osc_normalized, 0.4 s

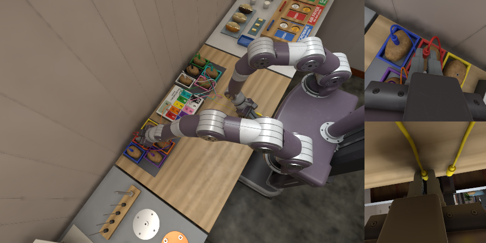R 221 -9 18, -70 0 -72, -1 -100 1, 12. L 668 416 112, 67 25 -70, 33 -94 -1, 11. Base. Camera 229 487 1017, 30 -26 -92, -83 -54 -12

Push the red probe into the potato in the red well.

[0.000, 0.000, 0.000, 0.000, 0.000, 0.000, 1.00, 0.028, -0.053, -0.043, 0.000, 0.001, -0.016, 0.99, 0.000, 0.000, 0.000]
